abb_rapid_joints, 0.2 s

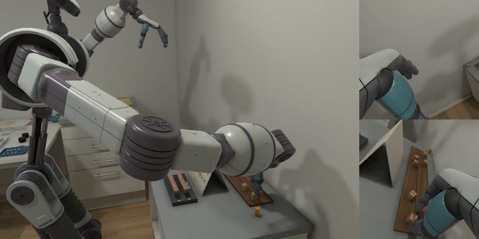R joints 77 51 -77 75 112 -57 -67, 738 -296 68, 0 3 -100, 24 97 3, 10, tips 22 36 154, 23 80 155, 9 54 93. L joints 17 89 36 123 90 -92 32, 480 462 584, 0 0 -100, -100 0 0, 119, tips 21 14 152, 30 -130 154, 6 -130 154. Torso joints 532. Base. Camera 278 -1091 619, 20 93 -30, 97 -22 -3
T_ROB_R: MoveAbsJ [77.0,51.1,-77.3,75.2,112.3,-56.8,-67.2], vmax, fine, tool0;
T_ROB_R: g_MoveTo 10.4;
T_ROB_R: Set_thumb [21.5,36.2,153.6];
T_ROB_R: Set_index [23.4,80.2,155.2];
T_ROB_R: Set_middle [8.9,53.9,92.7];
T_ROB_L: MoveAbsJ [17.5,88.7,36.5,123.1,90.4,-92.2,32.4], vmax, fine, tool0;
T_ROB_L: g_MoveTo 119.0;
T_ROB_L: Set_thumb [21.4,13.5,151.9];
T_ROB_L: Set_index [29.9,-129.6,153.6];
T_ROB_L: Set_middle [5.8,-130.1,154.5];
Set_torso [531.8];
Set_base [0.0,0.0,0.0];

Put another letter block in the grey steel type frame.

T_ROB_R: MoveAbsJ [76.1,50.4,-77.1,74.2,112.2,-56.5,-68.2], vmax, fine, tool0;
T_ROB_R: g_MoveTo 11.0;
T_ROB_R: Set_thumb [21.5,36.3,153.6];
T_ROB_R: Set_index [23.4,80.2,155.3];
T_ROB_R: Set_middle [8.9,54.0,92.9];
Set_base [-0.1,-0.1,0.0];
